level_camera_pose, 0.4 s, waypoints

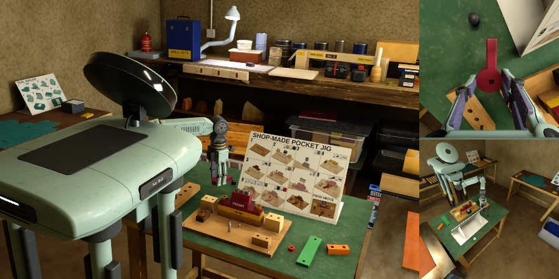R 48 777 1527, 0 100 0, 56 0 -83, 48. Base. Camera 1691, 1 36 93, 100 -2 0
R512694632500600500556500417048 B500500500

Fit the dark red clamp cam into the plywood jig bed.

R513672626501600500535500406039
